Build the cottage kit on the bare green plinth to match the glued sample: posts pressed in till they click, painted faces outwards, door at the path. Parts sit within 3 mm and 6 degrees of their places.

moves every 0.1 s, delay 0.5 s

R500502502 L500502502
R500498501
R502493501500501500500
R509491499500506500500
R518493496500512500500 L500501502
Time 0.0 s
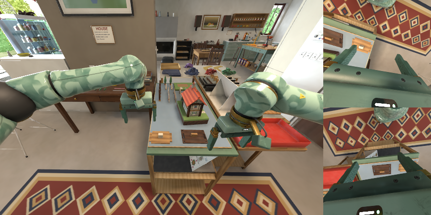C536 R557585305500600500401500490110e624544285 L478582335500600500400499491110e417533300 E495537

R526496493500515500500
R530498492499517500500
R530498492499518500500
R530498492500519500500
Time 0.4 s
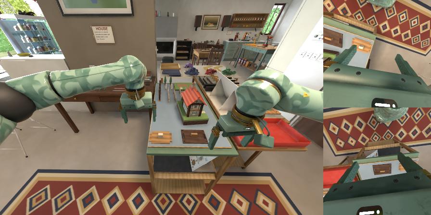C536 R558583305500600500400500492110e624544285 L478582335500600500400500491110e417533300 E495537

R530498492500519500500
R531497492500518500500
R531497493500518500500
R531498493500519500500
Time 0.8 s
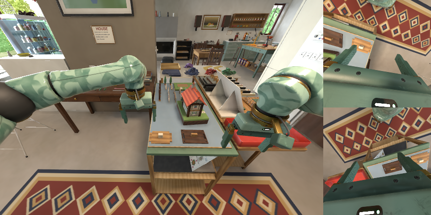C536 R570581301500600500401500515110e631542274 L478582334500600500400500491110e416533300 E495537

R531498492500519500500
R531498492499518500500
R531498492499518500500
R532498492500519499500
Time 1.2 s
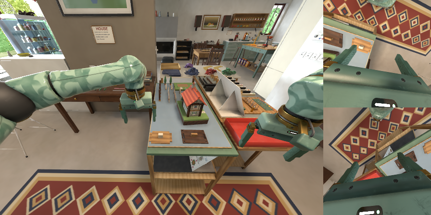C536 R583579297500600500409500542110e637541258 L478582334500600500400500491110e416533300 E495537

R531498492500518499500e497497455
R531497491500518500500e495499457
R529498492500517500500e494499459
R528500493500516499500e494500462
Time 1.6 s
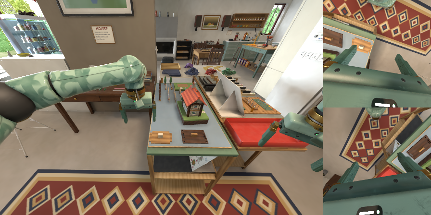C536 R597578293499600500424500565110e639539243 L478582335500600500400500491110e416533300 E495537

R521504495500512499500e493499469
R511508499500507500500e494499475
R504509501e495500480
Re496501483
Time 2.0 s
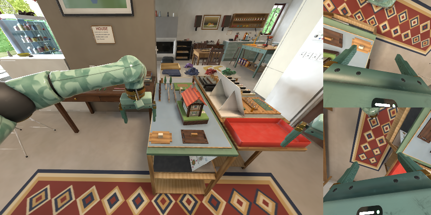C536 R610577289499600500445499583110e639538230 L478582335500600500400500491110e416533300 E495537

hold
hold
hold
hold
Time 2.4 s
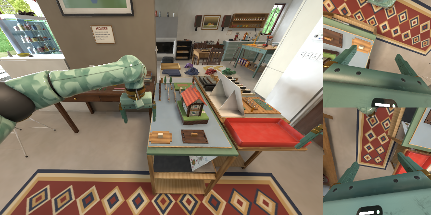C536 R617578287500600500458500591110e638538223 L478581334500600500400500491110e416533300 E495537

hold
R500502503
hold
R500501503
hold
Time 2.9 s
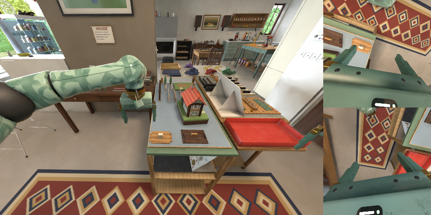C536 R617579287500600500458500591110e638538223 L478582334500600500400499491110e416533300 E495537

hold
hold
R501506502e493485480 L501506503e495489497
R501514502e489472477 L501515503e495488498
R500521502499500499500e485467479 L500523503499500500500e495493498
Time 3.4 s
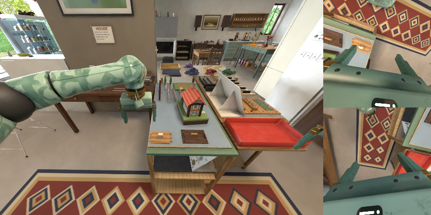C536 R617579288500600500458500591110e638538224 L478582334500600500400499491110e416533300 E495537

R500523503e482471481 L500525503e494499499
R500522503e480478483 L500524503e494502499
R500520502e478482483 L500522502e494502499
R500518502501500500500e476483484 L500519502e494501499
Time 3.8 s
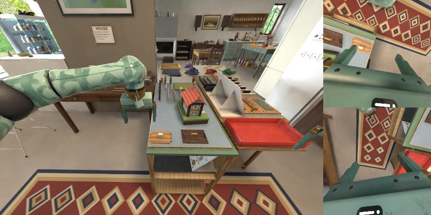C536 R618580288500600500458500591110e638535223 L478582334499600500400499491110e416531300 E495537

R501512502e475483484 L500512502e495496497
R501504501e479482484 L501504501e496490495
Re486487483
hold
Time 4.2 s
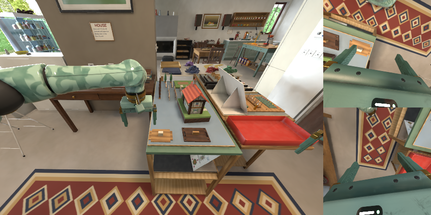C536 R618581284500600499458501591110e634517219 L478584331499600499400499491110e417525298 E495537

L500502502500500500500
L500502503
hold
B501502498
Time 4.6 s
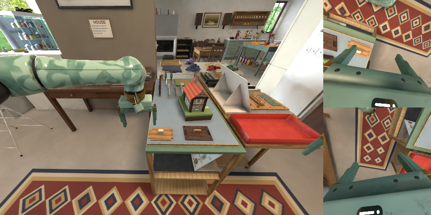C537 R618578282500600500458500591110e627505217 L478581329499600499400499491110e417520296 E495537

B501506495
B502510491
B503513488
B503516485
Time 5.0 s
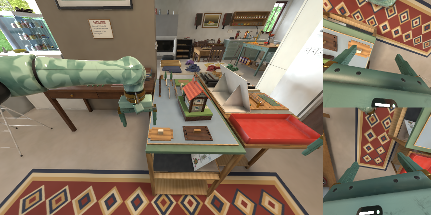C537 R618579282500600500458500591110e627504217 L478582329499600499400499491110e417520296 E495537

B504520482
B505523479
B506527476
B507530473
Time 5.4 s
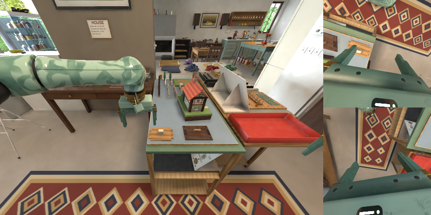C536 R618579282500600500458500591110e627504218 L478581329499600499400499491110e417520296 E495537

B508533470
B508536467
B509539464
B510542462
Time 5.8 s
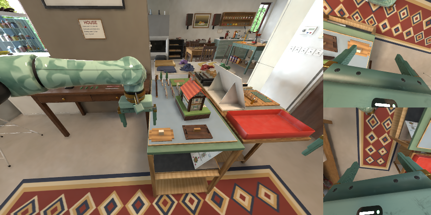C536 R618579282500600500458500591110e628504218 L478582329499600499400499491110e417520295 E495537

B510545459
B511547457
B512550455
B515553452
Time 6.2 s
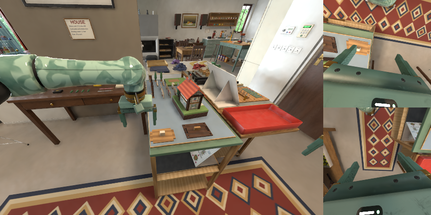C536 R618579282500600500458500591110e629504219 L478582329499600499400499491110e418520295 E495537

B516555450
B514558447
B514560445
B515562443
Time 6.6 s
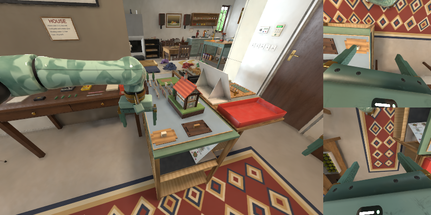C537 R618579281500600500458500591110e630504217 L478582328499600499400499491110e418520293 E495537

B516564442
B516565441
B517566439
B517568437
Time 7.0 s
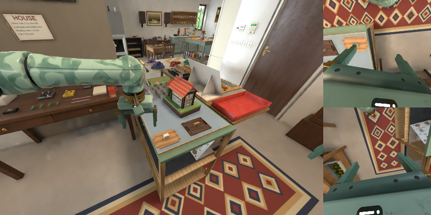C537 R619578278500600500458500591110e628503211 L479581325499600500400499491110e417518289 E495537

B518570436
B519571435
B519572434
B518572434
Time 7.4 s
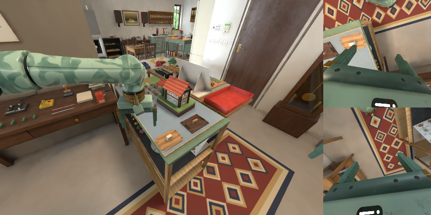C537 R619578278500600500458500591110e629503211 L479581325499600499400499491110e418518288 E495537

B519573433
B520574432
B520575431
B520575431
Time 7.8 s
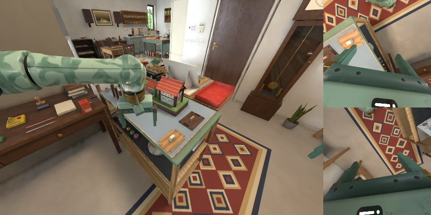C537 R619578278500600500458500591110e630503211 L479581325499600499400499491110e418518288 E495537

B519574432
B519574432
B520574432
B520575432
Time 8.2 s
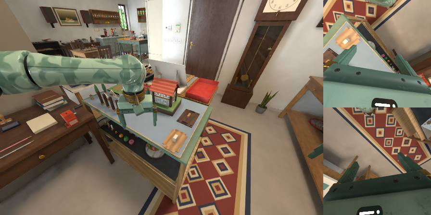C537 R619578278500600500458500591110e630503211 L479581325499600499400499491110e418518288 E495537

B519574433
B519572434
B519572435
B518570435
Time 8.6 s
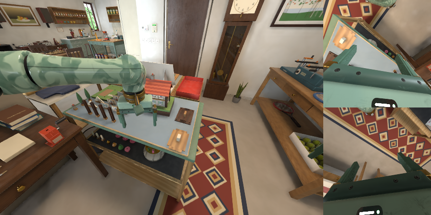C537 R619578278500600500458500591110e629503211 L479581325499600499400499491110e418518288 E495537

B518568435
B517567438
B517567441
B517566441
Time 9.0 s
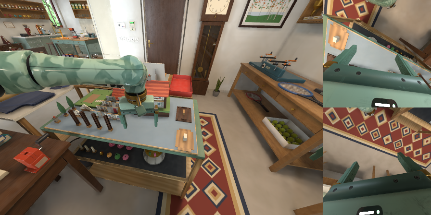C538 R622577276501600499458501591110e637503207 L482582323501600499400501490110e426517286 E495537

B515562443
B515560445
B516559446
B515558447
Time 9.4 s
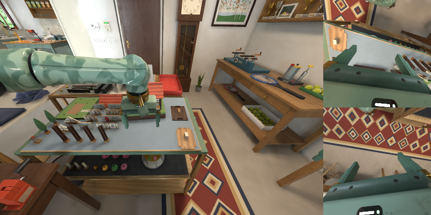C538 R623578276500600500458500591110e634503207 L483581323500600499400499491110e426516287 E495537

B513555450
B512552452
R501503504500500500500 B512549455
R498500502 B512546457
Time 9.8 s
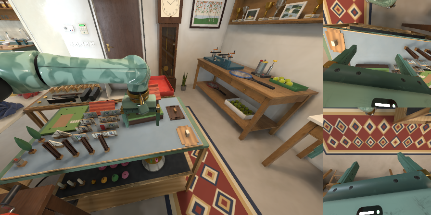C537 R622578280500600500458500591110e634503214 L482581326499600499400499491110e425518291 E495537

B510544460
B508541463
B508539465
B509535468
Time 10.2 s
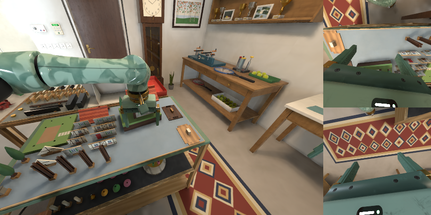C537 R621579279500600500458500591110e630503213 L481581326499600499400499491110e422517291 E495537

B508531472
B506529474
B505526477
B505522480
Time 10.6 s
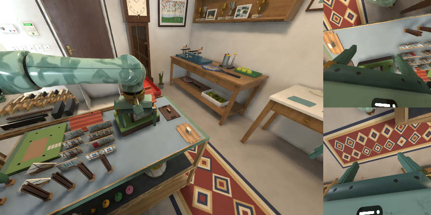C537 R619577278501600501458500591110e628502211 L479580325500600500400500491110e418517290 E495537

B504519483
B503515486
B503512489
B502509492
